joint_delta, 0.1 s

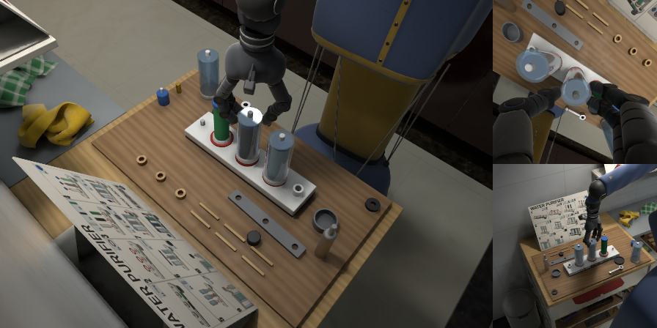R joints 131 25 -120 122 -61 25 -112, 625 -65 189, 1 0 -100, 42 -91 0, 46, tips 0 -35 176, 15 35 178, -15 32 178. Torso joints 573. Camera 1069 230 760, -48 -32 -82, -60 80 4

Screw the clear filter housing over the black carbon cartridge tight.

R487504515497482497741485t500525492i500480495m500482495
